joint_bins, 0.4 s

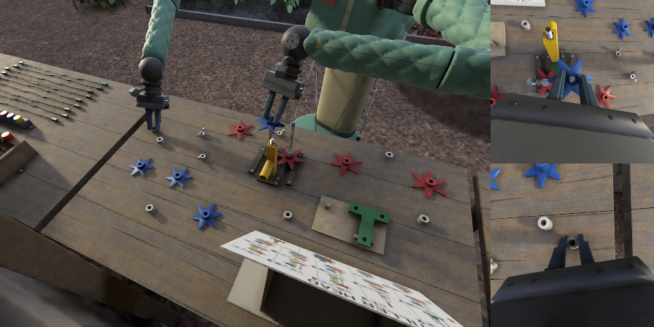R joints 89 47 -104 90 -101 42 -163, 951 -246 24, 48 30 -83, 52 -85 0, 23. L joints 95 49 -95 125 58 -84 86, 735 165 175, 55 7 -83, 12 -99 0, 27. Torso joints 594. Camera 1178 544 698, -40 -47 -79, -71 70 -6

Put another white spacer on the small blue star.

134 128 130 135 129 135 132 0 114 127 115 127 106 139 137 0 124
